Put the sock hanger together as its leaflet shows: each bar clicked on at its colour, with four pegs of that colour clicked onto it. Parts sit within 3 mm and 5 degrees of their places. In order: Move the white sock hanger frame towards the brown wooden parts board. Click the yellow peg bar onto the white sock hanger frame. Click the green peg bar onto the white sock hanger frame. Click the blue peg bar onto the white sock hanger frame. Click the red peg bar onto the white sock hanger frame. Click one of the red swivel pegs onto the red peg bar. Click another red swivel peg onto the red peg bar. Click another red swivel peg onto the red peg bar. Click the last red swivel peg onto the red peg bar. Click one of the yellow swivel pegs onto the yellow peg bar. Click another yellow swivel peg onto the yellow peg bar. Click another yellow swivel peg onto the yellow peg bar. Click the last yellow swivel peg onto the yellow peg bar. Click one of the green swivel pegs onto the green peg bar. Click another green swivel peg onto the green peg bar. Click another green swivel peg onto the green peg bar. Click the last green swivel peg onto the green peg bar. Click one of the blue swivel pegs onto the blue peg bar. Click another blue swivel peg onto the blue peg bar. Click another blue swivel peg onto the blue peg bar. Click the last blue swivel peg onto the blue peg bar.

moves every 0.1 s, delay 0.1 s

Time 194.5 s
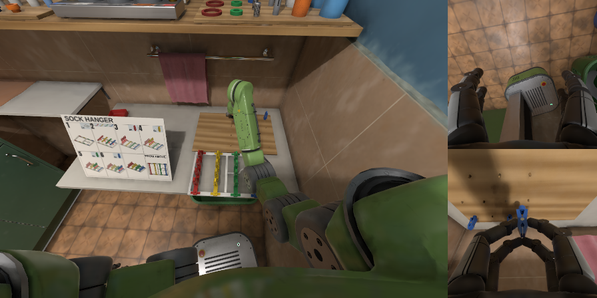C554 R515628396502585553400500505010t519488646i518514646m482504643r482494643e530619304 L389694220500600500523500597126t518574647i518426647m482426647r482574647e464633234 E488554

R518500450
R517501450t500516492i500477488m500484491r500516492
R518501450
R518501450t500516493i500477489m500485492r500515492
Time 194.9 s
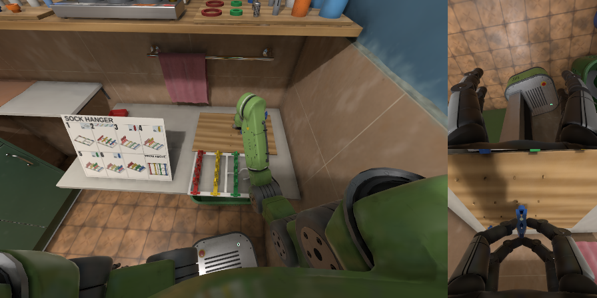C554 R523628375502585553400499505008t519489646i518513646m482504643r482494643e535627290 L389694220500600500523500597126t518574647i518426647m482426647r482574647e464633235 E488554

R518501450499499499500
R518501449i500478489
R518503450t500515493i500478490r500515493
R517509452i500479490m500486493r500514493
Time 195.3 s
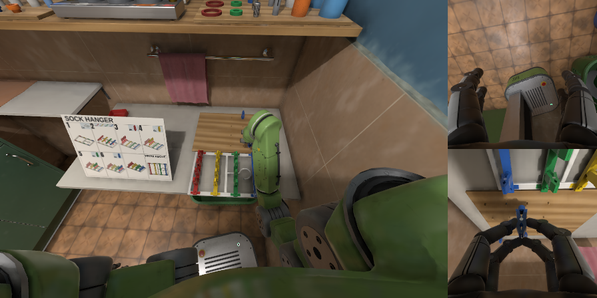C554 R530628355502584554400500504008t519489646i518513646m482504643r482494643e540632273 L389694220500600500523500597126t518574647i518426647m482426647r482574647e464633235 E488554

R515517456t500514494i500480491m500487494r500513494
R511524468i500481491m500488494r500512494
R507528481t500513494
R503527491i500482492m500489494r500511495
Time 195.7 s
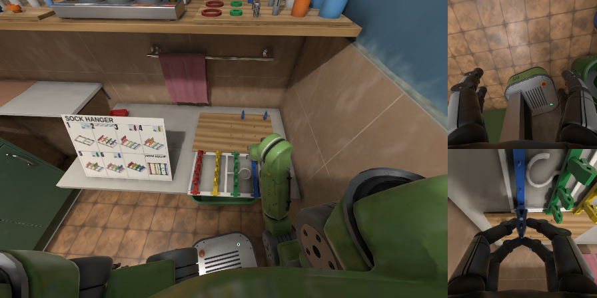C554 R535634340502584553400500504009t519488646i518513646m482505644r482494643e544637255 L389694220500600500523500597126t518574647i518426647m482426647r482574647e464633235 E488554

R501522497t500513494i500483492r500510495
R500512499i500483493m500490495
Rt500512495
hold
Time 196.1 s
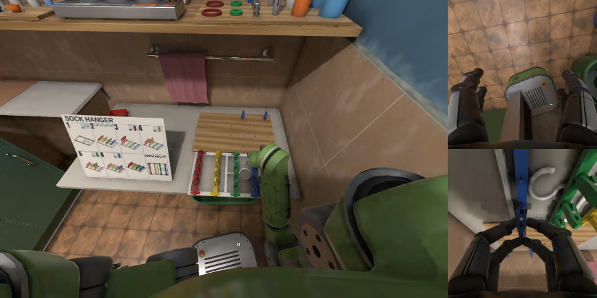C554 R536643338503585553400500504009t519488646i518513646m482505644r482493644e546640248 L389694220500600500523500597126t518574647i518426647m482426647r482574647e464633235 E488554

hold
R500502500499500499500
R499504501498500498500i500484493m500491496r500509496
R499505501499500498500
R499506500t499512495
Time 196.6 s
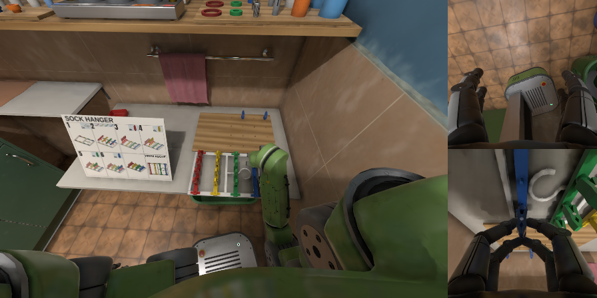C554 R536644338504586551400502504010t519488647i518513646m482505644r482493644e546640248 L389694220500600500523500597126t518574647i518426647m482426647r482574647e464633235 E488554

R500508499i500484493m500492496r500508496
R500511499t500511495
R501514500
R501516500
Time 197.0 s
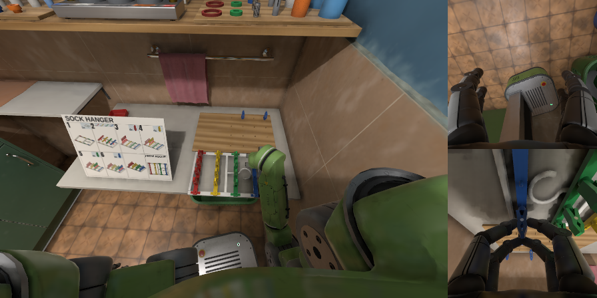C554 R536646338505585552400503504010t518488647i518514646m482505644r482493644e546640247 L389694220500600501523500597126t518574647i518426647m482426647r482574647e464633235 E488554

R501513501t501515494i499480492m500488494r500513494
Rt500519492i499477490m500485492r500515492
R500497500t500520491i499476489m500484491r500517491
R500490500i499476489
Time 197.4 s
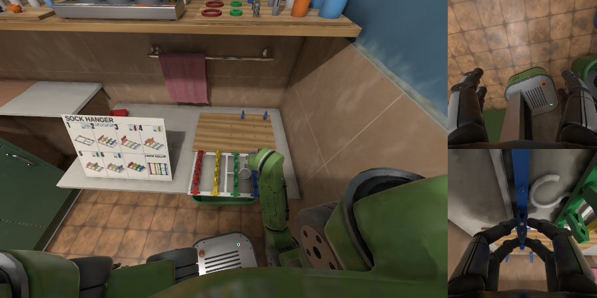C554 R536649338505585552400503504012t518486647i518514646m482505644r482494644e546641245 L389694220500600501523500597126t518574647i518426647m482426647r482574647e464633235 E488554

R500490501t501519491i499476489r500516492
R500494500i499476489m500485492r500515493
R500497499t500518492i499477489m500486492r500514493
hold
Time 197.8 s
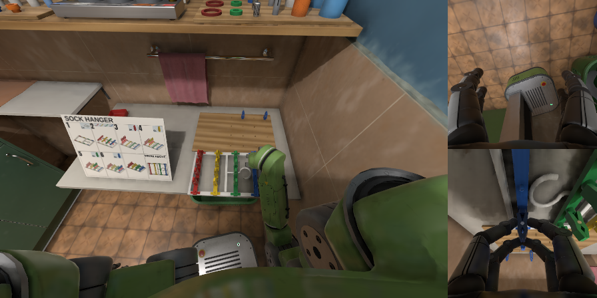C554 R536646338504586551400503504013t519487647i518515646m482504644r482494643e546640247 L389694220500600500523500597126t518574647i518426647m482426647r482574647e464633235 E488554

Rt500517492i499477490m500487493r500513493
Ri499478490
Rt500513494i499483493m500490495r500510495
R500501499t500504498i500494498m500497498r500503498
R500502499t500499500i500501500m500501500r500499500
Rt500499500i500501500m500501500r500499500
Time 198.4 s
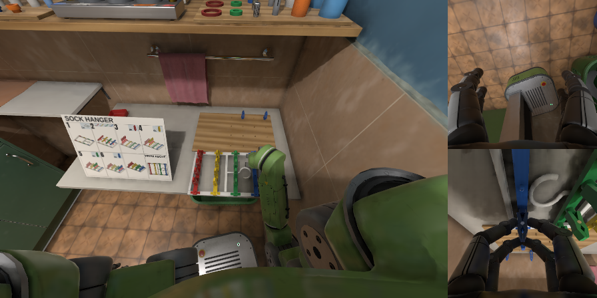C554 R535646338504586552400503504014t519486647i518515647m482505644r482493644e546640247 L389694220500600500523500597126t518574647i518426647m482426647r482574647e464633235 E488554

R500497499t500499500i500502500m500501500r500499500
R500487499t500498500i500502500m500502500r500498500
R500478502t500495500i500505500m500508501r500493501
R499475515t500490500i500510500m500516502r500486502
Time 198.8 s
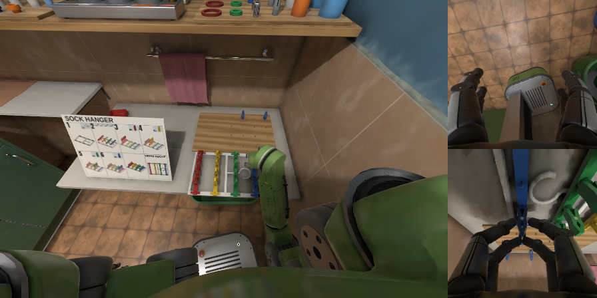C554 R535644338504586552400503504018t519484647i518518647m482507644r482491644e546640248 L389694220500600500523500597126t518574647i518426647m482426647r482574647e464633235 E488554

R498478531t500489499i500512500m500518502r500483502
R497486545i500508500m500514502
R497493553i500503500m500508501r500492501
R496497556
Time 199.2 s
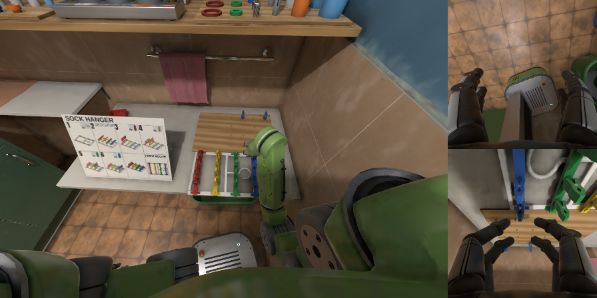C554 R535636350504586551400503504041t519472646i518529647m482525646r482475646e543636264 L389694220500600500523500597126t518574647i518426647m482426647r482574647e464633235 E488554

R496499556501500501500m500502500
R496500555
R496499555
R496499556502500501500
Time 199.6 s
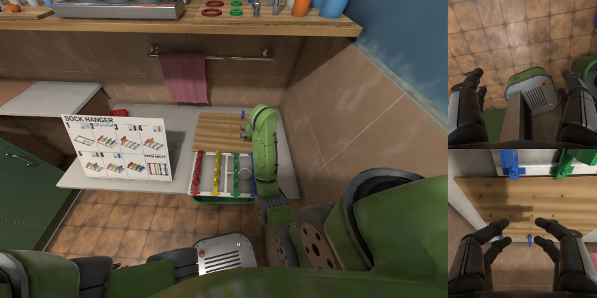C554 R533635373504586551400502504042t519471646i518529647m482528647r482472647e540632284 L389694220500600500523500597126t518574647i518426647m482426647r482574647e464633235 E488554

R496499556
R496499556
R496499556502500501500
R496500555
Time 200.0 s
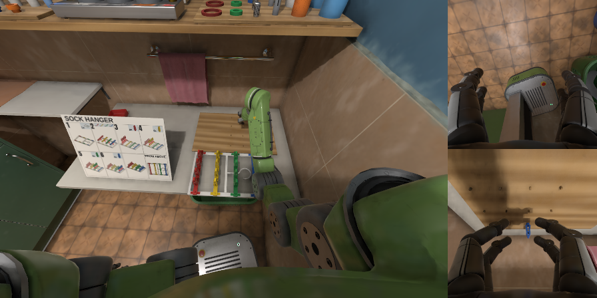C554 R531635397504586551400502505042t519471646i518529647m482529647r482472647e538624301 L389694220500600500523500597126t518574647i518426647m482426647r482574647e464633234 E488554

R496500554502500501500
R496502549
R497505541
R498509529
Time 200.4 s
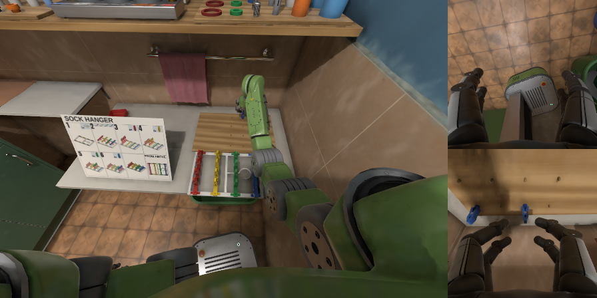C554 R529636420503586551400501505042t519471646i518529647m482529647r482472647e537611317 L389694220500600500523500597126t518574647i518426647m482426647r482574647e464633234 E488554

R498510518
R499508508
hold
hold
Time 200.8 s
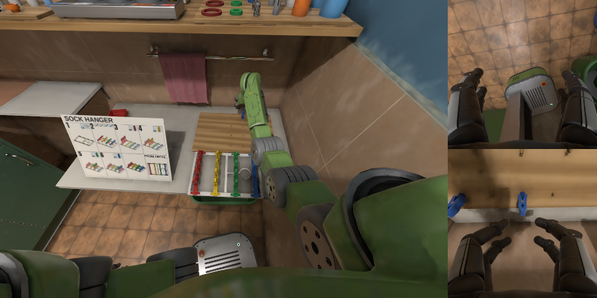C554 R529639429503586552400501505042t519471646i518529647m482529647r482472647e536604322 L389694220500600500523500597126t518574647i518426647m482426647r482574647e464633234 E488554

hold
R500513499t500502500i500497500m500497500r500503500
R499526499500501501500t500508500i500491500m500491500r500508500
R499528499t500511500i500488500m500488500r500512500
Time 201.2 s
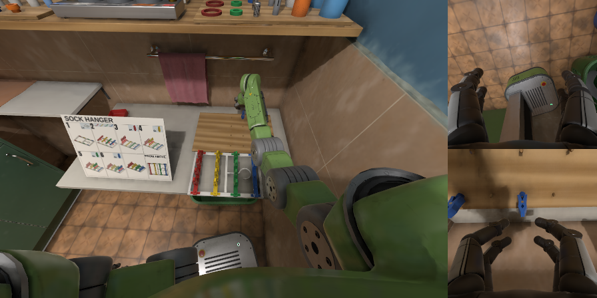C554 R529641429503585552400500505041t519471646i518528647m482528647r482472647e536605322 L389694220500600500523500597126t518574647i518426647m482426647r482574647e464633234 E488554

R500520499501501501500t500511500i500487500m500488500r500512500
R500510499t500511500i500489500r500511500
R501501498t500506498i500489496m500489496r500510496
R500487498t500515493i500477488m500477489r500522489
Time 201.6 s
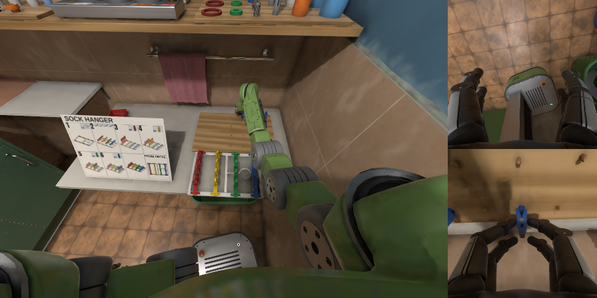C554 R528650429503585552400499506017t519483646i518516647m482516647r482484647e536608320 L389694220500600500523500597126t518574647i518426647m482426647r482574647e464633234 E488554

R500474498t500523487i500465478m500468480r500531481
R500461497t500526486i500465479m500473483r500526483
R501457491t500527486i500464478m500473483r500527483
R502461476
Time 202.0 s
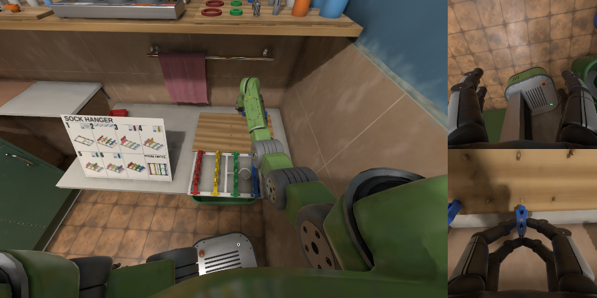C554 R528641428502585553400499506011t519486646i518513646m482505642r482495642e536606321 L389694220500600500523500597126t518574647i518426647m482426647r482574647e464633234 E488554

R503471461m500473483
R503484451
R504493447
R504498445
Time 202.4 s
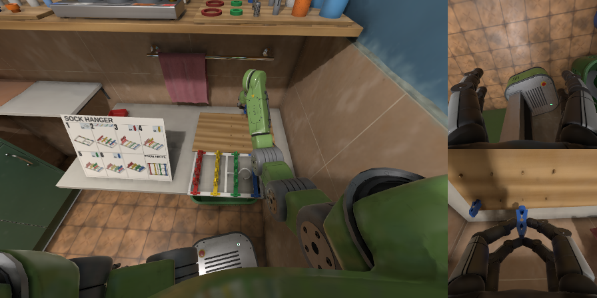C554 R529629414502585553400499506011t519486646i518513646m482505642r482495642e537613314 L389694220500600500523500597126t518574647i518426647m482426647r482574647e464633234 E488554

R503500445499499499500
R503501445
R503501445
R504500445
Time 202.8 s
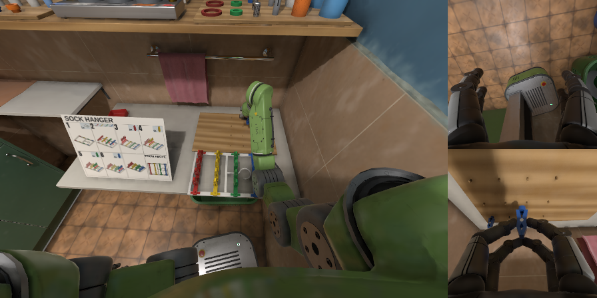C554 R531628392502584554400499505011t519486646i518513646m482505642r482495642e538624299 L389694220500600500523500597126t518574647i518426647m482426647r482574647e464633234 E488554

R504500445
R504501445498500500500
R503501445
R503501445
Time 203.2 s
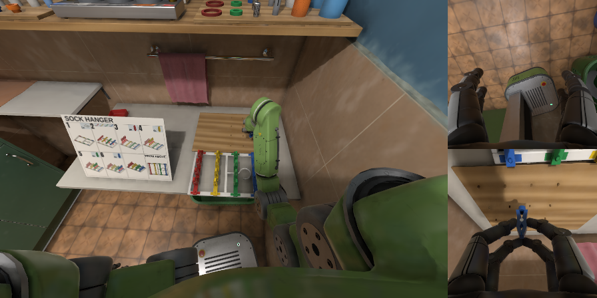C554 R533628369502584554400499505011t519486646i518513646m482505642r482495642e540630283 L389694220500600500523500597126t518574647i518426647m482426647r482574647e464633235 E488554

R504501445
R504501445499499499500e508500448 Le500501500
R504503445e510499445
R504510447e511502445
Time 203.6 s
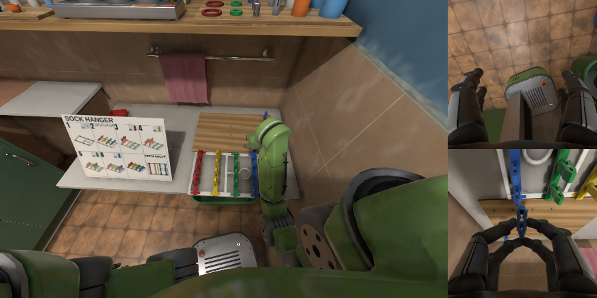C554 R534629347502585553400500504011t519486646i518513646m482505642r482495642e543633263 L389694220500600500523500597126t518574647i518426647m482426647r482574647e464634235 E488554

R504517453e512505446
R503524467e512505454 Le500497500
R501527481e510503462
R500526492e507500473
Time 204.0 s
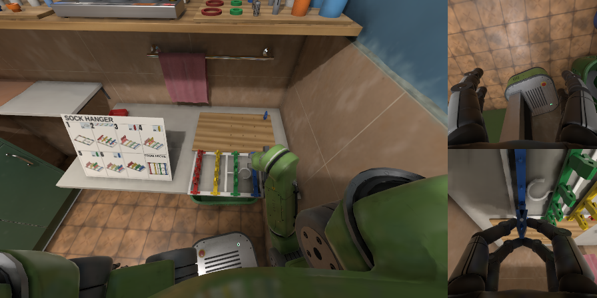C554 R535634328502585553400500504011t519486646i518513646m482505642r482495642e548634242 L389694220500600500523500597126t518574647i518426647m482426647r482574647e464633235 E488554

R500521497
R500512499
hold
hold
